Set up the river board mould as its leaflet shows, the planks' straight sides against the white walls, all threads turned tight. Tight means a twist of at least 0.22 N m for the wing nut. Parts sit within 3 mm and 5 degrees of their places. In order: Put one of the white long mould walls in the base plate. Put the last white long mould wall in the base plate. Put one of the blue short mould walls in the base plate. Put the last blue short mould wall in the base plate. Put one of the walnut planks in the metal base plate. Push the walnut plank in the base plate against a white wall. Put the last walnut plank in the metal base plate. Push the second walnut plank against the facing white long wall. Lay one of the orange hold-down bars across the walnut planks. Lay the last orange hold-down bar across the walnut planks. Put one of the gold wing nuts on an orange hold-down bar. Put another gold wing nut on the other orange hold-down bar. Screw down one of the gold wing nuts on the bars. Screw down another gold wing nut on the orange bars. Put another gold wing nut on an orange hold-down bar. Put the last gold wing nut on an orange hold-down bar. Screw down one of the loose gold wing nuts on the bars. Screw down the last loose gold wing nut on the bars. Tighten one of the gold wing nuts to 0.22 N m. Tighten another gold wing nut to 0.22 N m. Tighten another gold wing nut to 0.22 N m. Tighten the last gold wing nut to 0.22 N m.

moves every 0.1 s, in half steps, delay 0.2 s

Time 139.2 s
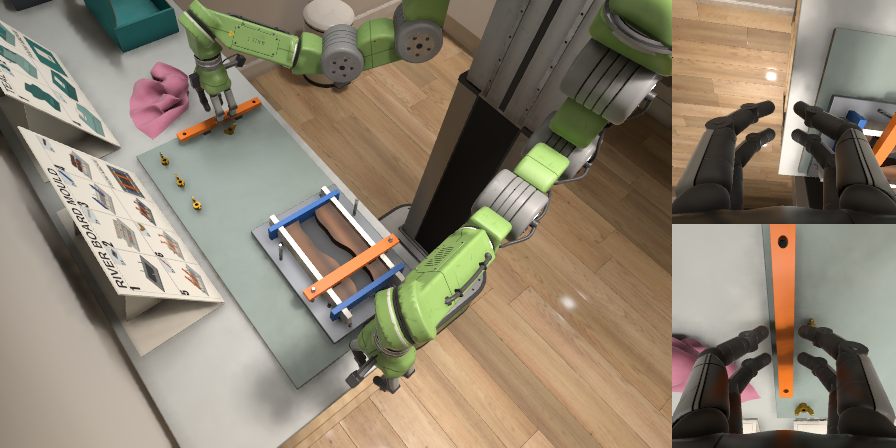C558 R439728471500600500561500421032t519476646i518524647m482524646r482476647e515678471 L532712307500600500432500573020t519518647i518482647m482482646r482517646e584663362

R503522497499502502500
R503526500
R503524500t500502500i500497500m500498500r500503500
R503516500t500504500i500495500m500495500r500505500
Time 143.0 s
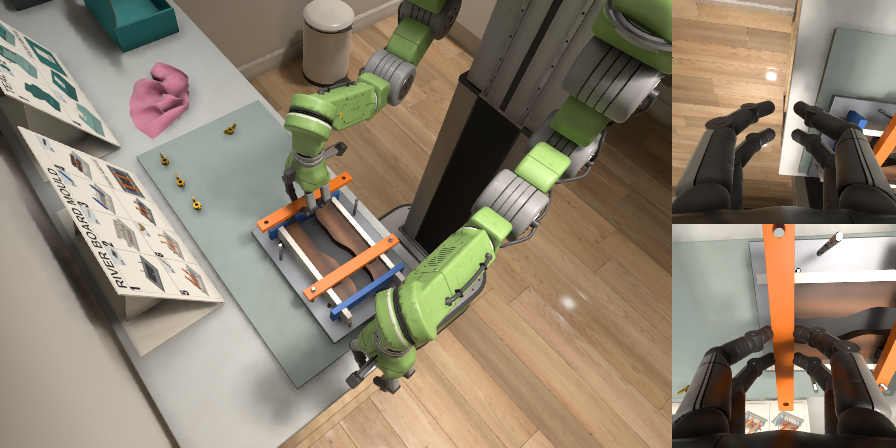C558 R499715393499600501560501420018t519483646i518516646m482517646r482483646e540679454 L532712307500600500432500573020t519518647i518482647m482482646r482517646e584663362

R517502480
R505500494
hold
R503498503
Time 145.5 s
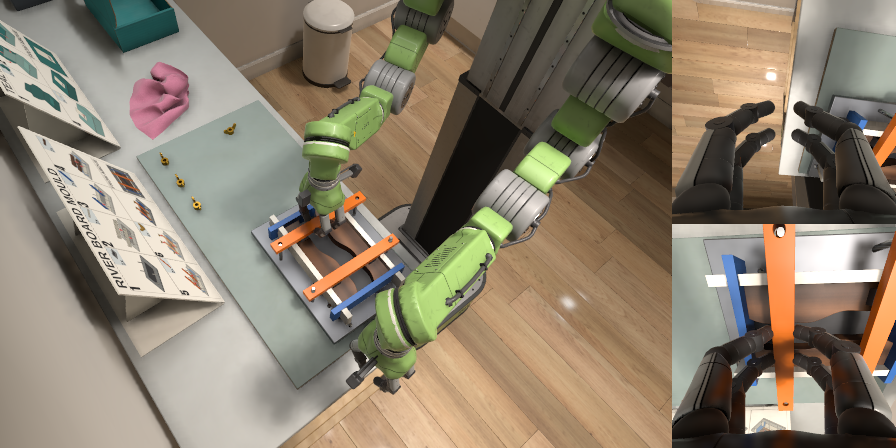C558 R505719385500600500559500420017t519483646i518516646m482516646r482483646e540681450 L532712306500600500432500573020t519518647i518482647m482482646r482517646e584663362

R500510503
R502510501
R502510501
R500508503
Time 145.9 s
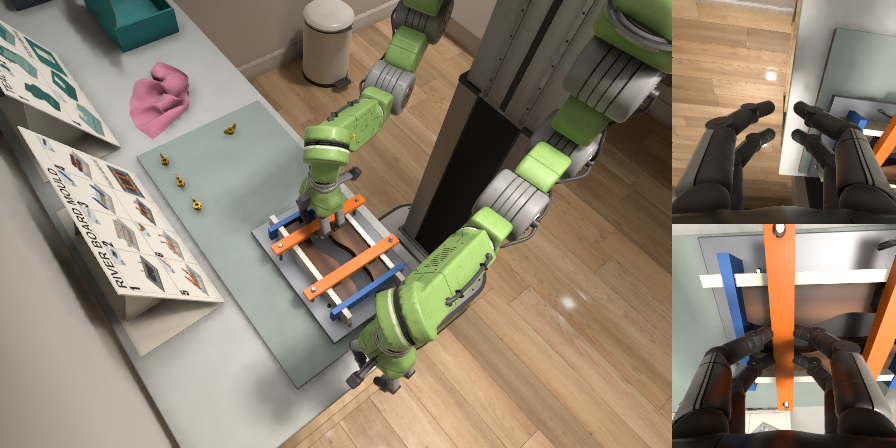C558 R505722386500600500560500420017t519483646i518516646m482516646r482483646e541683450 L532712306500600500432500573020t519518647i518482647m482482646r482517646e584663362

hold
hold
Rt500518492i500474487m500475488r500528486
Rt500508497i500488496m500489496r500512496
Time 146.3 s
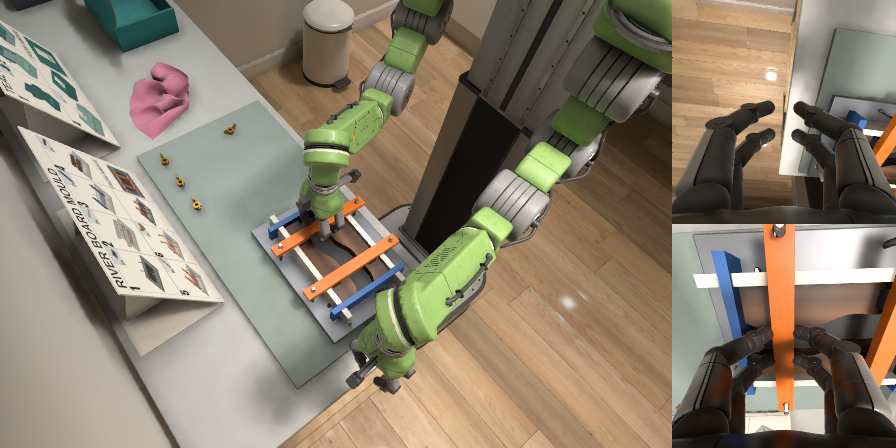C558 R505724386499600500560500420018t519483646i518516646m482517646r482483646e541684451 L532712306500600500432500573020t519518647i518482647m482482646r482517646e584663362

Rt500499500i500500501m500500501r500500501
Rt500499500i500501500m500501500r500499500
Rt500498500i500501500m500501500r500498500
Rt500498500i500501499m500502499r500498499
Rt500496500i500503500m500503500r500497500
Rt500497500m500503500r500497500
Rt500499500i500503500m500502500
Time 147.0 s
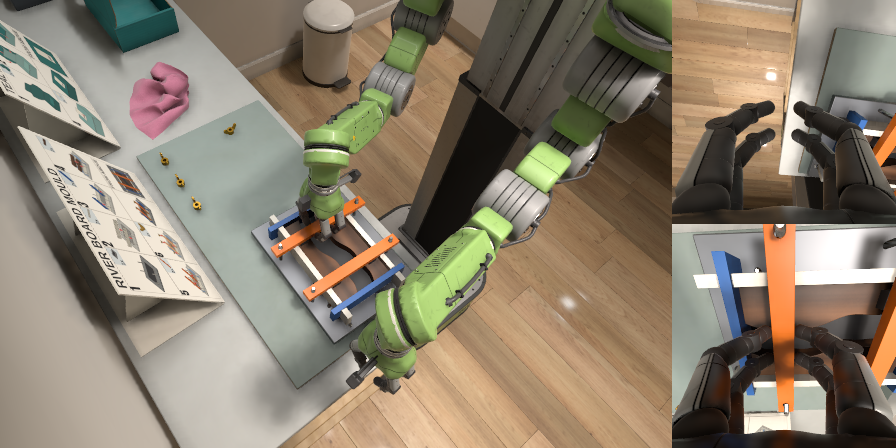C558 R505724386499600500560500420023t519480646i518519647m482519646r482480647e541684451 L532712306500600500432500573020t519518647i518482647m482482646r482517646e584663362

Ri500503500m500502500r500498500
Rt500499500m500502500r500498500
hold
Ri500501500
hold
R502498501
R502496501
R502492501
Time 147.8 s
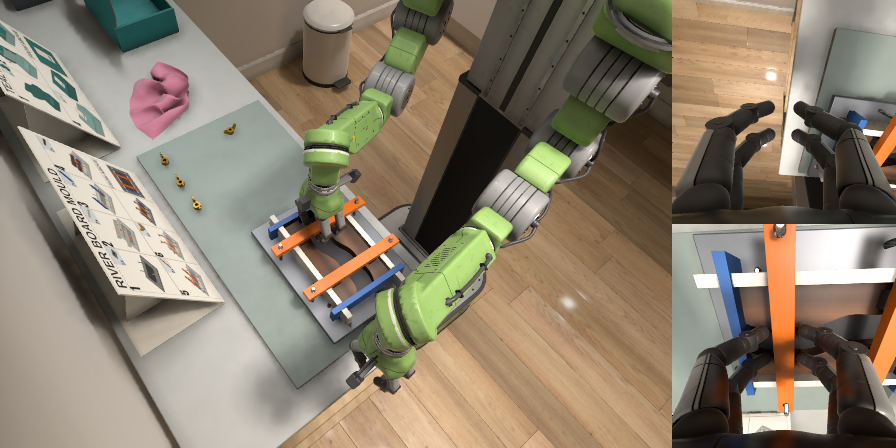C558 R505724386499600500560500420031t519476646i518524647m482524646r482476647e541684451 L532712306500600500432500573020t519518647i518482647m482482646r482517646e584663362

R500480503
R497466503t500501501i500498500m500499501r500502500
R471464509500482500500t500506501i500495500m500493501r500506500
R439476519501460498500t500510500i500495500m500495500
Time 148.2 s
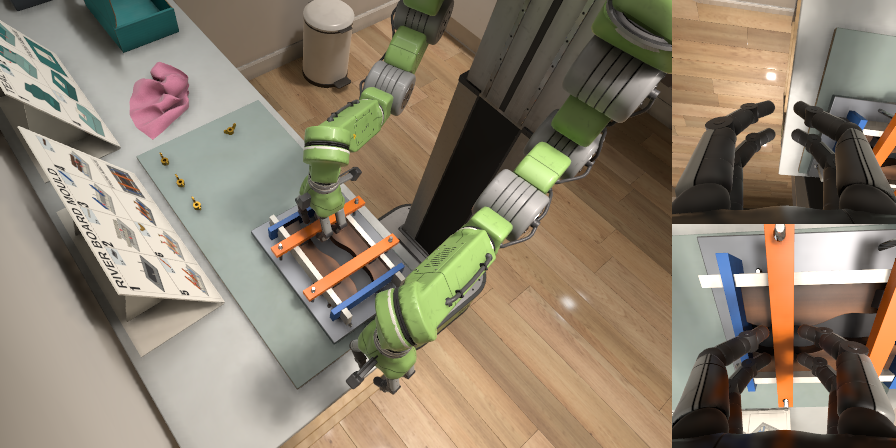C558 R505721386499600500560500420032t519476646i518524647m482524646r482476647e541683450 L532712306500600500432500573020t519518647i518482647m482482646r482517646e584663362

R409490527501442498500t500506500i500495500m500494500r500506500
R392500531500434500500t500504500i500495500m500495500r500506500
R386508535499428502500t500502499i500497499m500496499r500503499
R385514533499426502500t500507498i500491497m500491497r500509497
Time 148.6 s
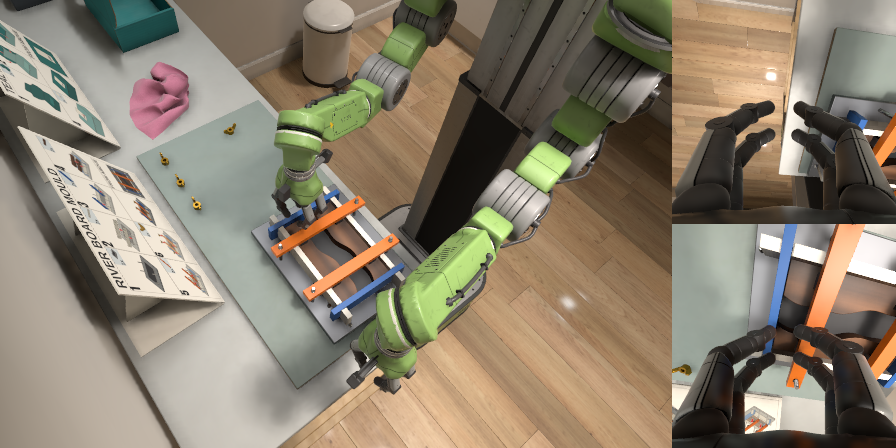C558 R494717389500600500578500437019t519484647i518519647m482519647r482481647e536677449 L532712306500600500432500573020t519518647i518482647m482482646r482517646e584663362

R385518533499426502500t500501500i500499500m500499500r500501500
R386522535499426502500t500503499i500496499m500495499r500505499
R386524535499426504500t500497501i500502501m500503501r500497501
R385526533499428504500i500501501r500498501e431466488 Le497502497
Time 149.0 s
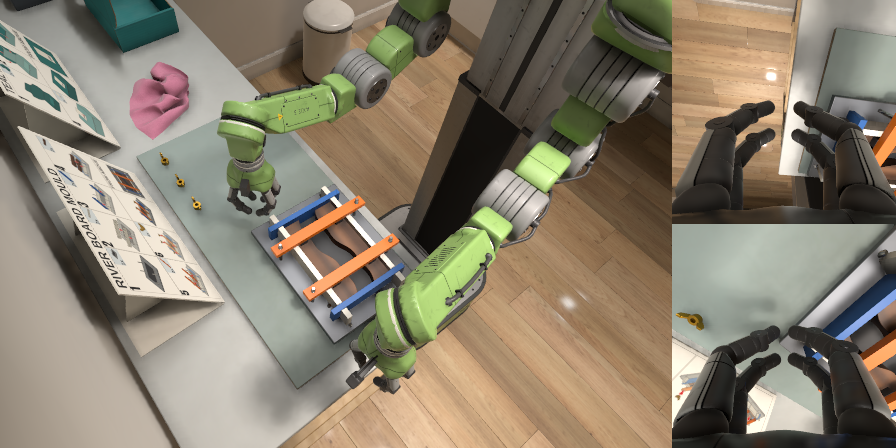C558 R470720395501600500599499484008t519489646i518513645m482512645r482488645e525673446 L532712306500600500432500573020t519518647i518482647m482482646r482517646e584663362

R392526531497432503500m500503501
R400526528497436503500
R422520523499450504500
R447510516499466504500
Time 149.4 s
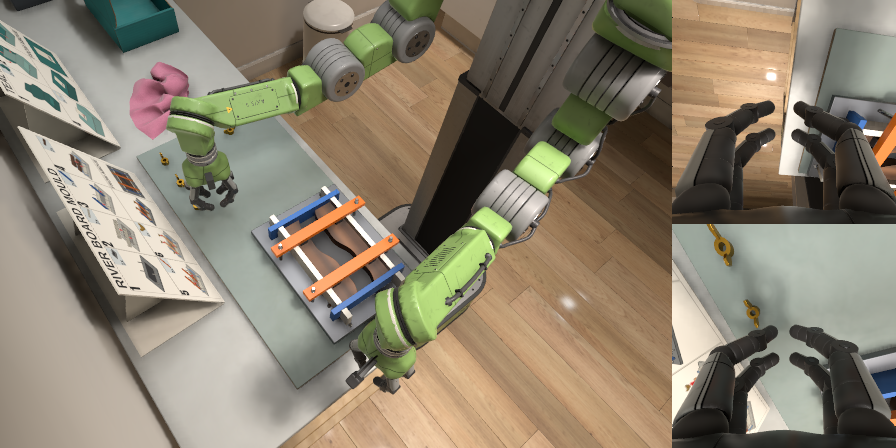C558 R443726402502600500591498540012t519486647i518514646m482514646r482486647e510666444 L532712306500600500432500573020t519518647i518482647m482482646r482517646e584663362

R474506509499482504500
R492502503500492503500
hold
hold
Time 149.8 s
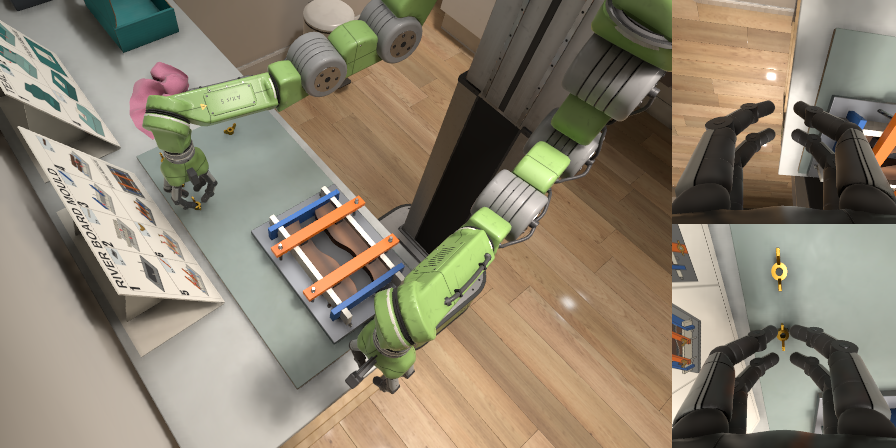C558 R433729405501600500581499559012t519486647i518514647m482515647r482486647e501663443 L532712307500600500432500573020t519518647i518482647m482482646r482517646e584663362

hold
hold
R502498501
hold
hold
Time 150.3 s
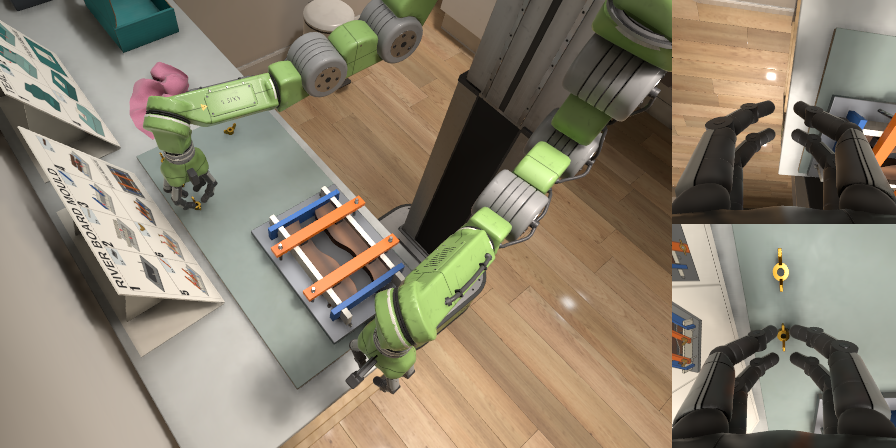C558 R433729405500600501580500560012t519486647i518514647m482515647r482486647e501663443 L532712307500600500432500573020t519518647i518482647m482482646r482517646e584663362

hold
hold
R503498500
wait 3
R503510500
R503522500497498500500
R503528500
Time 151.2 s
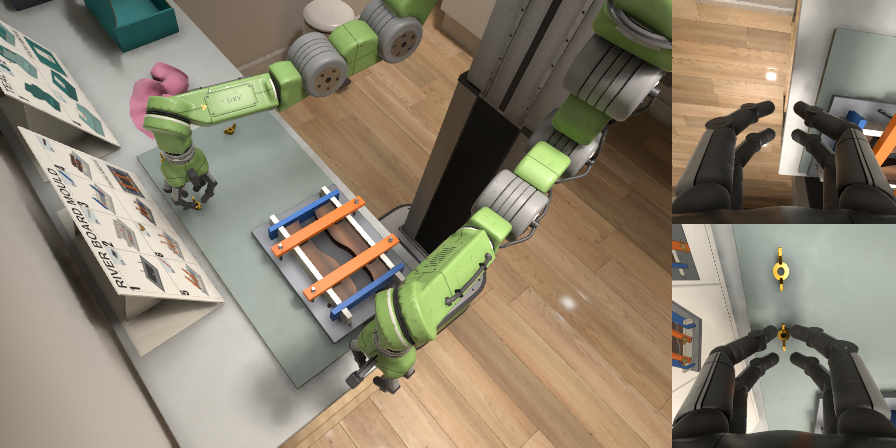C558 R433729405500600501580500560012t519486647i518514647m482515647r482486647e501663442 L532712307500600500432500573020t519518647i518482647m482482646r482517646e584663362

R502528501t500503500i500497500m500497500r500503500
R502518501t500505500i500495500m500495500r500505500
Rt500505500i500495500m500495500r500505500
Rt500505500i500495500m500495500r500506500
